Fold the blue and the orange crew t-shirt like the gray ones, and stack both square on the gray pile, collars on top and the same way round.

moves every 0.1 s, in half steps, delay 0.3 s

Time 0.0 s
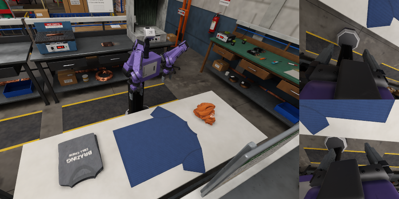C543 R484709478500600500423500436094e485628558 L557710549500600500424500435094e601646620

hold
B503500495
B509500483
B519499466
R499502495 B528499450
L501502491 B535498439
B538498432
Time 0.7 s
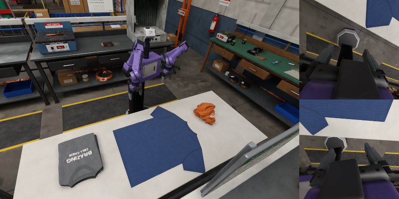C543 R481708477500600499422500438094e485628557 L556710546500600500422500438094e602646617

L498500496 B539497428
R496500502 B538497431
B534498439
B528499453
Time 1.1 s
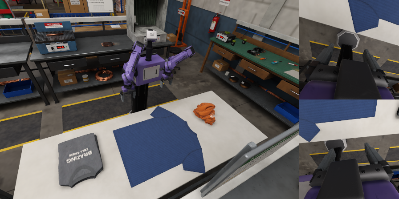C543 R466709469500600500412500453094e484628548 L552710523500600500412500453094e609646588

B520499466
R502498504 B510500482
L502498508
R503496507
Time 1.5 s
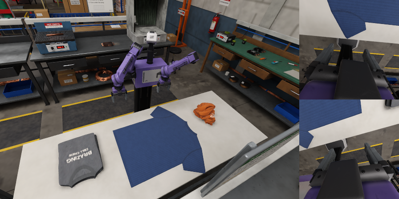C543 R448709464500600500405500469094e480628538 L543710502500600500405500469094e611646551

hold
hold
hold
hold
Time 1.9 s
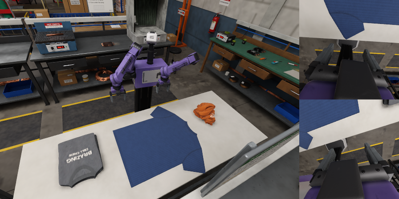C543 R448709465500600500405500470094e480628538 L543710502500600500405500470094e611646550

hold
hold
hold
hold
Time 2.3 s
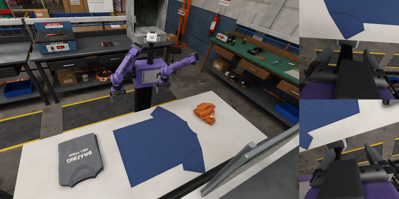C543 R448709464500600500405500470094e480628538 L543710502500600500405500470094e611646550

R500518488500498500496 L500516500500498500496
R497536477500498500489 L498534503500498500489
R496564460500496500500 L498562508500496500500
R494586445500494500493 L495584509500494500493
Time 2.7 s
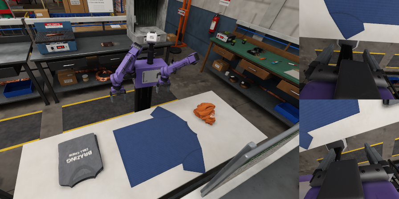C543 R448709464500600500405500470091e480628538 L543710502500600500405500470094e611646550

R495602436500492500500 L495598509500492500500
R493608430500492500492e482534398 L495606509500492500492
R493610430500492500500e484542396 L495608511500492500500
R493612430500492500493e484550396 L495606511500492500493
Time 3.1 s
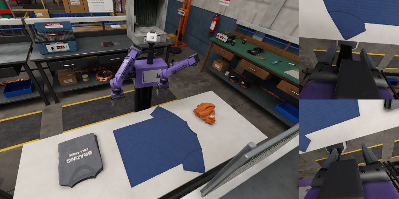C543 R448718458500600500405500468076e478629531 L543719503500600500405500467076e612648548

R495612431498492499500 L497606512500492500500
R493612430497492501493 L495606511500492500493
R493612430497492501500 L495608511499494502500
R493610430497492501496 L494606513499494502496
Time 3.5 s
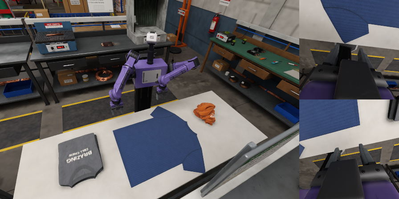C543 R447735448500600501407500464061e475635515 L542736504500600500407500463061e612653543

R494596440498494499500 L495592511499494502500
R496576453500494500500 L497572510500494500500
R498548468 L499546506
hold
